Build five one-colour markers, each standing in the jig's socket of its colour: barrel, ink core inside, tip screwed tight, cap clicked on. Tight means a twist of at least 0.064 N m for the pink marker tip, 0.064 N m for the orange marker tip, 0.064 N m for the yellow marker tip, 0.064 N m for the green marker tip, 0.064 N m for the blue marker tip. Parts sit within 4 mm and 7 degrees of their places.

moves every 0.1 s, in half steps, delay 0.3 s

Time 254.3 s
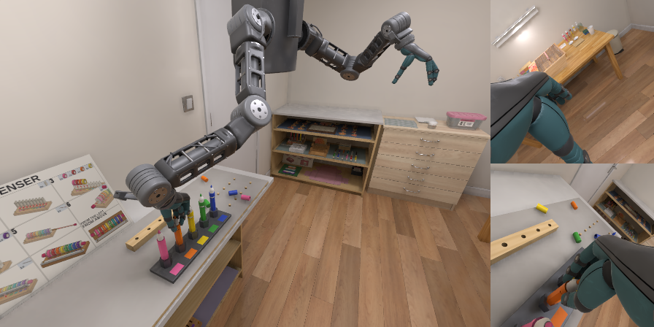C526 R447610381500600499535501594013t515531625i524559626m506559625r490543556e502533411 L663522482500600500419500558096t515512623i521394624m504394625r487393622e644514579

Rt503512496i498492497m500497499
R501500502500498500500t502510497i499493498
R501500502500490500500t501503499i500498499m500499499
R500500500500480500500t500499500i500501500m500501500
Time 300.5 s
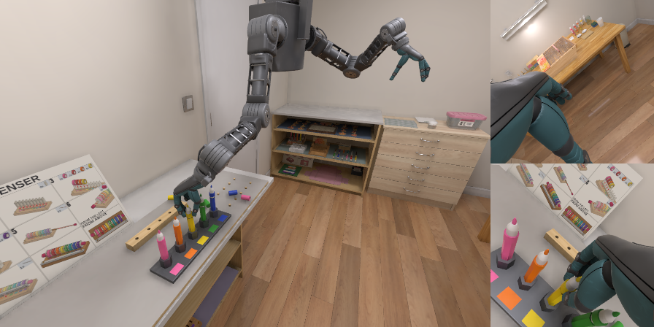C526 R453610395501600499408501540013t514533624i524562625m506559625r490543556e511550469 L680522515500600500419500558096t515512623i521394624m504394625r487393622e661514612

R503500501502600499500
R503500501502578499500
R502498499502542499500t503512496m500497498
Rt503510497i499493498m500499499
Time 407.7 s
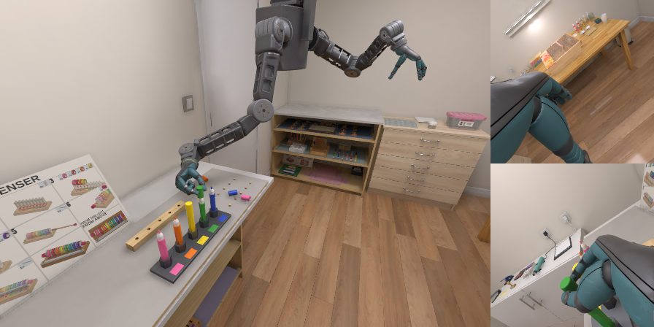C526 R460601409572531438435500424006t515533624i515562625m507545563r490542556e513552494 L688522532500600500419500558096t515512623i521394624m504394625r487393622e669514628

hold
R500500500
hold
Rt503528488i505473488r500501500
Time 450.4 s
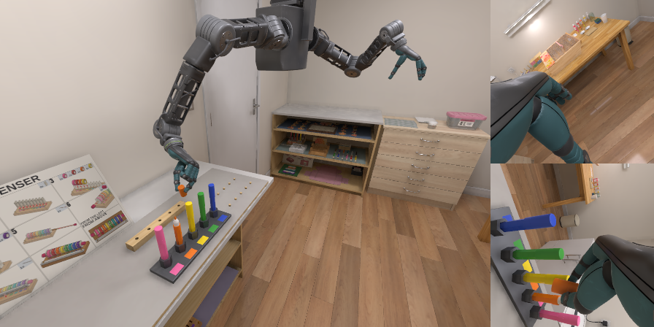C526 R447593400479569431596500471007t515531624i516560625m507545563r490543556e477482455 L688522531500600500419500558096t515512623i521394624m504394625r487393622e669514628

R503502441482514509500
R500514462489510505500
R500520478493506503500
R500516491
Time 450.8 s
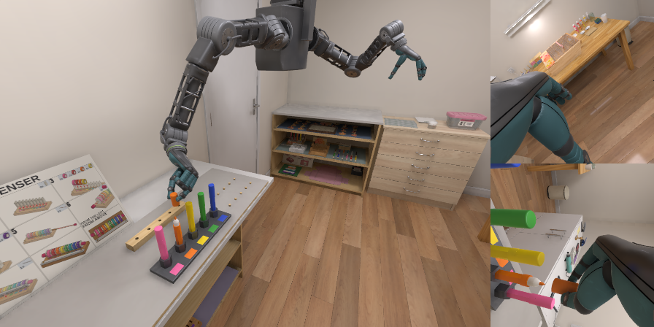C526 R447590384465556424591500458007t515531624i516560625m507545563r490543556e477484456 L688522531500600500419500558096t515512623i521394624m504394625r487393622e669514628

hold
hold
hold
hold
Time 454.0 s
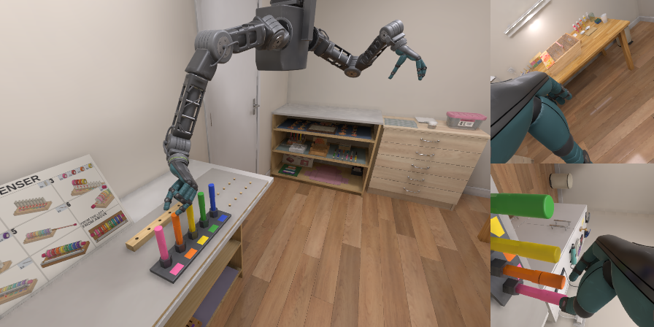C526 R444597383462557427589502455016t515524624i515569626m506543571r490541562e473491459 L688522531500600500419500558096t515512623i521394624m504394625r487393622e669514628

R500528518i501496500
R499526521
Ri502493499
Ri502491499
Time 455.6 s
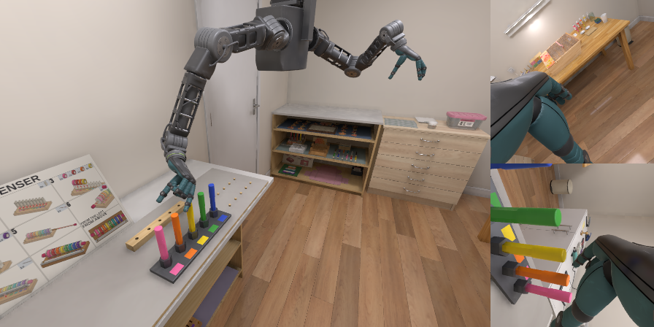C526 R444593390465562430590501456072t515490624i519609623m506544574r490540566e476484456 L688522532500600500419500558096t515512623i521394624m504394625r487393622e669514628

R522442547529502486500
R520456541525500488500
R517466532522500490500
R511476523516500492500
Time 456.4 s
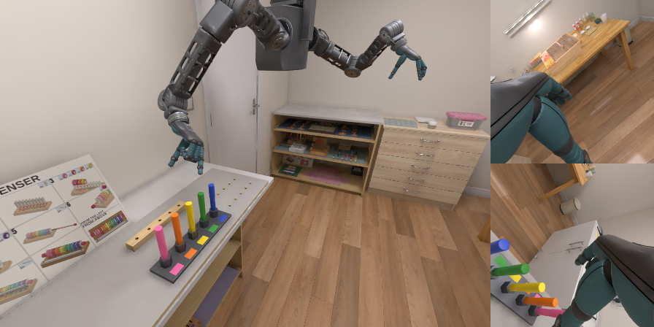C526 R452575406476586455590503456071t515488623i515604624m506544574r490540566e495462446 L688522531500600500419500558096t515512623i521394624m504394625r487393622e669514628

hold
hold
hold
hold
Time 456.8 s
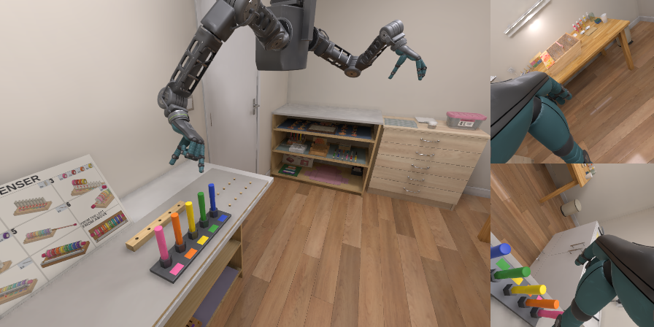C526 R453574407476586455590503456071t515488623i515604624m506544574r490540566e495462446 L688522531500600500419500558096t515512623i521394624m504394625r487393622e669514628

hold
hold
hold
hold
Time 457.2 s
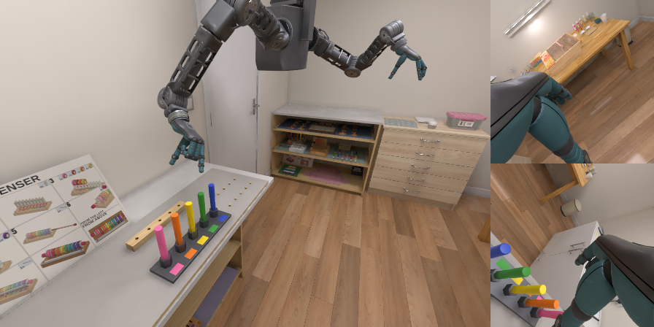C526 R453574407476586455590503456071t515488623i515604624m506544574r490540566e495462446 L688522532500600500419500558096t515512623i521394624m504394625r487393622e669514628

done
